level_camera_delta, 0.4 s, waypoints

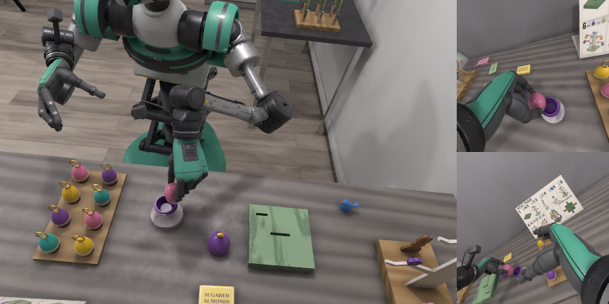R -297 500 516, 78 33 -53, -56 -2 -83, 96, tips 15 -12 123, 21 106 124, 4 106 125, -13 107 122, -28 104 102. L -73 621 381, -24 97 -9, -37 -1 93, 23, tips 15 -18 124, 15 -68 126, 7 -45 63, -10 -43 56, -22 -42 51. Camera 750, 7 77 63, 100 -9 0

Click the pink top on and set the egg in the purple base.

R500500500 L478534496500500500485t500489499i501510498m500500500r500501500l501501501
